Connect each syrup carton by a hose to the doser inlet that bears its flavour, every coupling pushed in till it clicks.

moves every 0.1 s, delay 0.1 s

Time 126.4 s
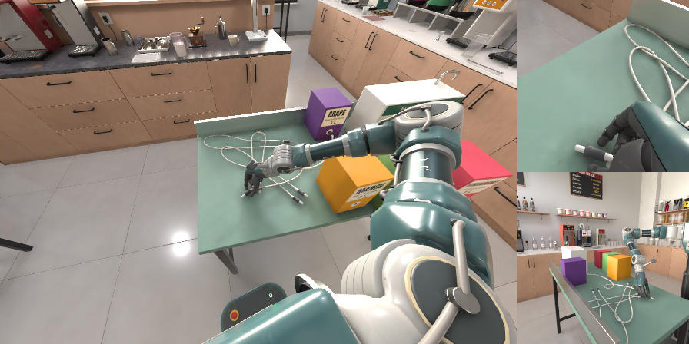C553 R491649342476590462448521583012t515528625i515566626m506544574r490540566l479539559e585560321

Rt500505500i500494500
Rt500505500i500494500
Rt500505500i501494500
Rt500505500i501494500
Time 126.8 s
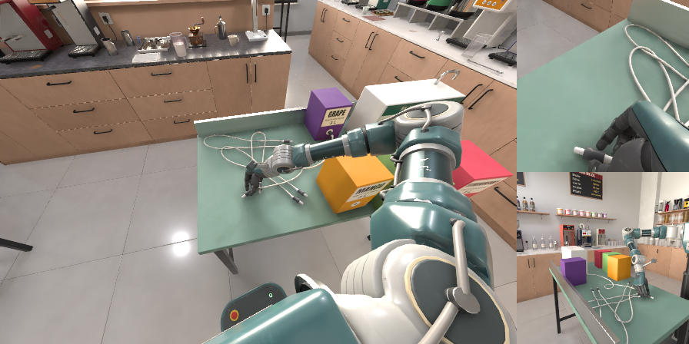C553 R491649342476590462448521583004t515533625i515560626m506544574r490540566l479539559e585560321

Rt500504498i501495498
Rt501509496i502491496m500500498r500500498l500500499
Rt501514495i502486494m500500497r500500497l500500497
Rt502515495m500500497l501500497
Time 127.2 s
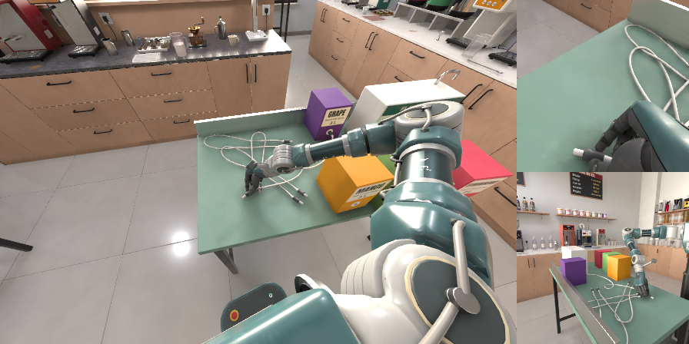C553 R491649342476590462448521583002t515534624i516558626m506544574r490540565l479539559e585560321

Rm500500497r500500497
Rt502515495i503486495m500500497r500500497l501501498
Rm500500497l500500498
Rm500500497r500500497l500500498
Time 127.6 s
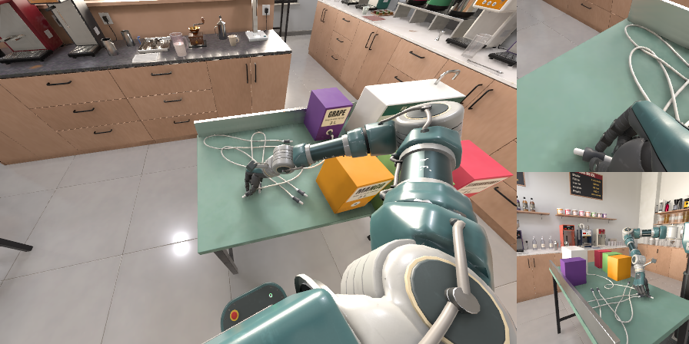C553 R491649342476590462448521583000t515535624i516557625m506544570r490540562l479540556e585560321

Rm500500497l500500498
Rm500500497r500501497l500501498
Rm500500497l500501498
Rt501508498i500493498m500500499r500500499l500500499
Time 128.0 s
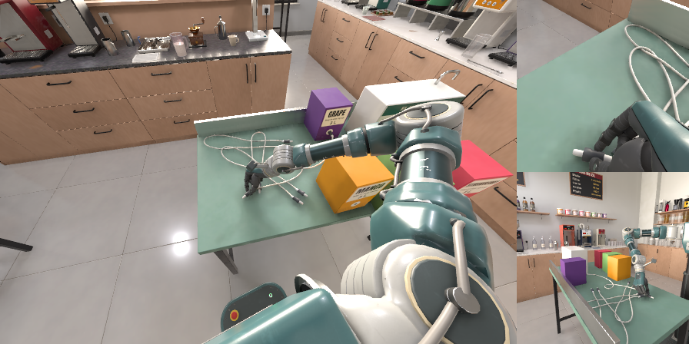C553 R491649342476590462448521583000t515535624i518557625m506544566r491540559l479540553e585560321

Rt500499500i500499500m500500502r500499501l500499501
Ri500501500m500500502
Rt500498500i500501500
Rt500498500i500502500r500500501
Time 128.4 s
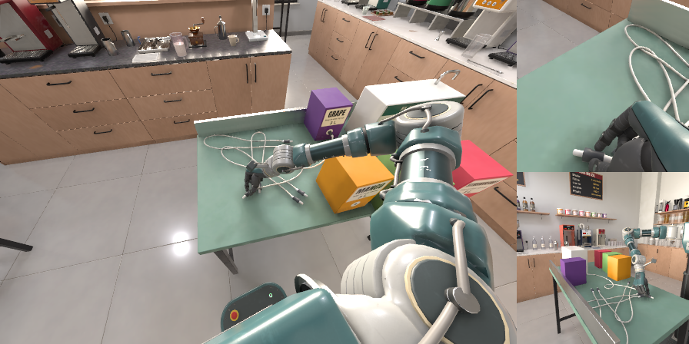C553 R491649342476590462448521583003t515533624i517558626m506544566r491540559l479540553e585560321

Rt500498500i500503500
Rt500497500i500504500
Ri499504500m500500502r500500502l500500502
Rm500500505r500500503l500500504
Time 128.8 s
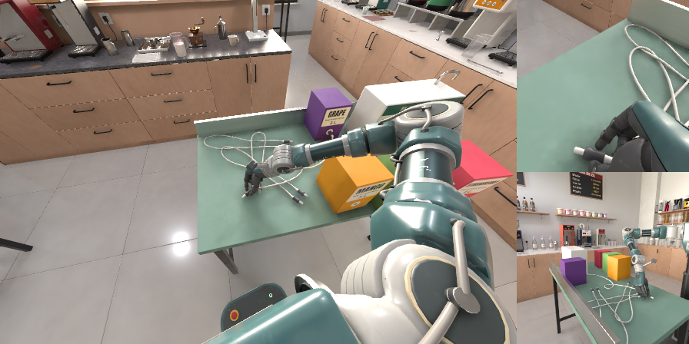C553 R491649342476590462448521583006t515531624i517561626m506544567r491540559l479540553e585560321

Ri498502500m500500506r500500504
R500501499m500500505r499501503l501500504
R500502499r499501503l500500502
R500503498t500505500i500494500m500500502r500500503l500500502
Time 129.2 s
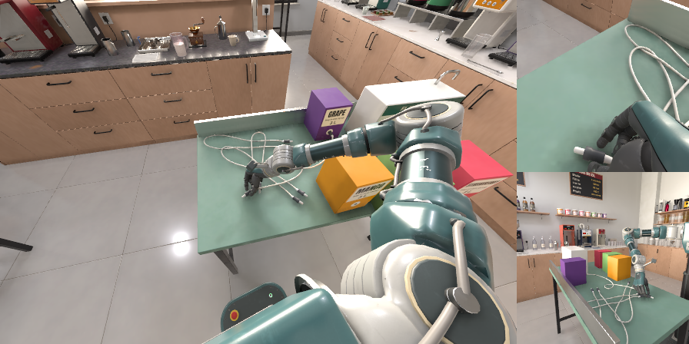C553 R491649342476590462448521583009t515530624i516564626m507544572r491540563l479539558e585560321

R500501498r500500502
Rt500505500i501493500
Rt500501500
Rt500506498i501492497m500500499r500500499l501500499
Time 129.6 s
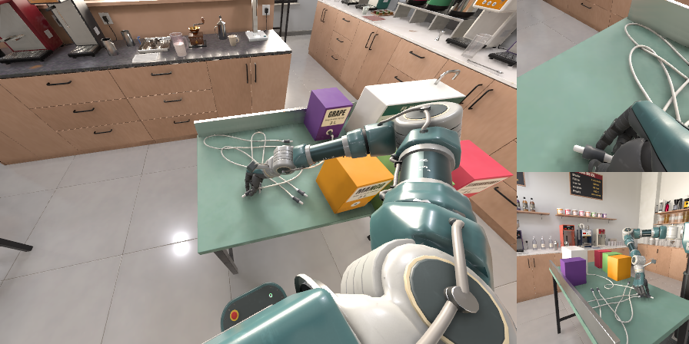C553 R491650342476590462448521583004t515533625i515560626m507544574r490540566l478539559e585560321

Rt501512496i502487495m500500497r500500497l501500497
Rt502517494i503484493
Ri503485494m500500497r500500497
Rm500500497r500500497l501500498
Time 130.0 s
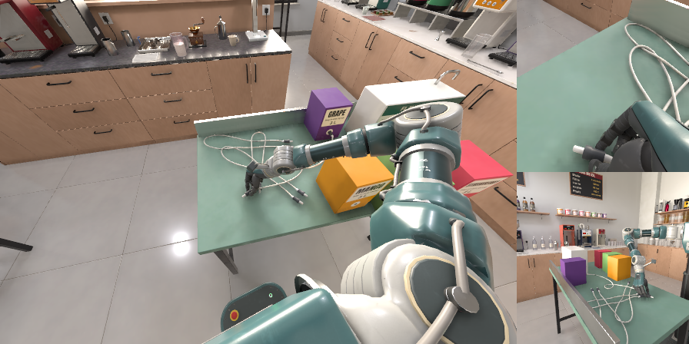C553 R491650342476590462448521583002t515533624i516558625m507544572r490540564l479539557e585560321

Rm500500497l501500498
Ri502484494m500500497r500500497l500500498
Rm500500497r500500497l500500498
hold
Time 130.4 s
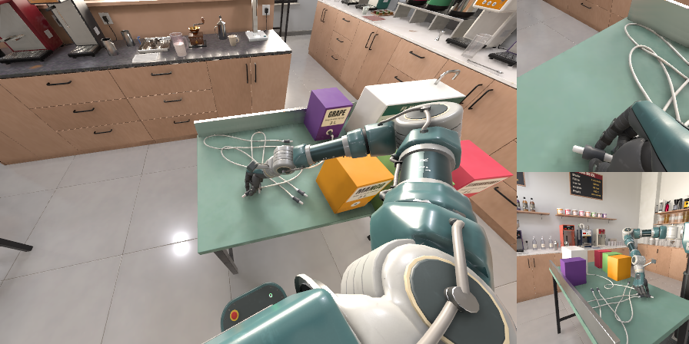C553 R491650342476590462448521583002t515534624i517558625m507544569r490540561l479540555e585560321

R499498498t503523491i504477490m500500497r500501498l500501498
R499493498t504529487i505471486m500500497l500501498
R500486501500501500500t504530487r500501498
R501480504498502500500m500501498r499501498l500501499
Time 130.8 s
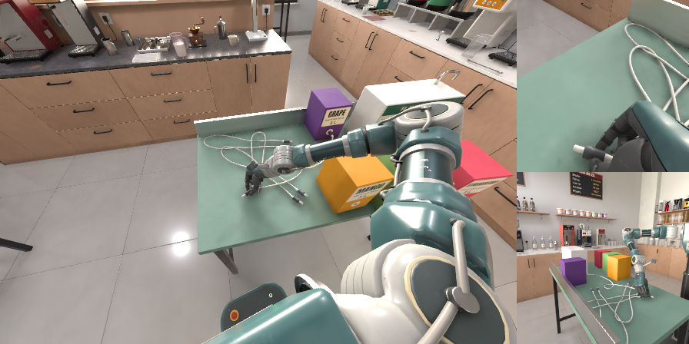C553 R491649342476590462448521583002t515534624i516558625m507544565r490541558l479540553e585560321

R503477513495504500500l500501499
R505476523491507501500
R507477533487510502500i506471485m500500499r500502499
R508479538485511502500
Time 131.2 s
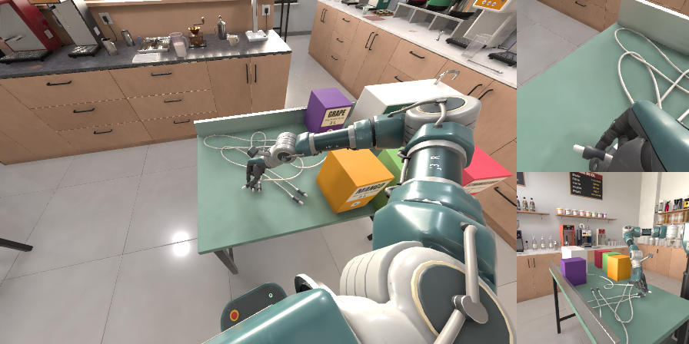C553 R493640348473587458453526584002t515535624i516558625m507545563r490541556l478541551e586555320

R506482534487511502500
R504487524490508502500
R503492512494505502500
R501497504
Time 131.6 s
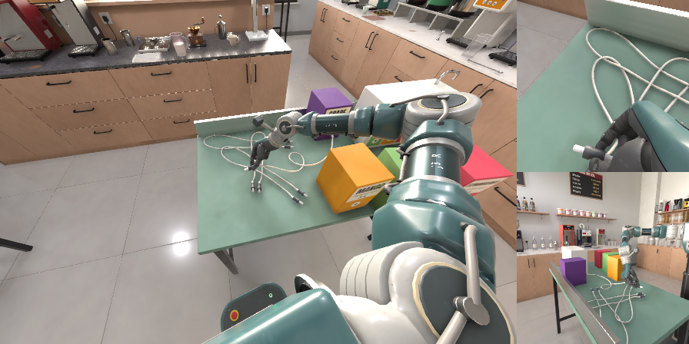C553 R495633361463577447464540584002t515535624i516558625m507545563r490543556l478542551e585555321

R500499499500501500500
hold
hold
B500498499
